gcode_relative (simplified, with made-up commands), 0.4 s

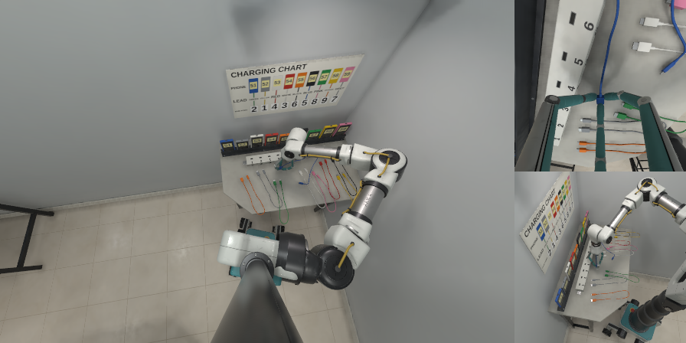R 486 -42 39, -12 13 -98, -97 -21 9, 15, tips 0 -13 198, 12 8 199, -12 8 199. Base. Camera 37 5 1090, 35 7 -93, 20 -98 0

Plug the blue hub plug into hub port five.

G91 G1 X5.6 Y-9.7 Z1.2 A-3.5 B-0.3 C-25.3 S0.4
M100 (index) -0.1 -1.4 0.0
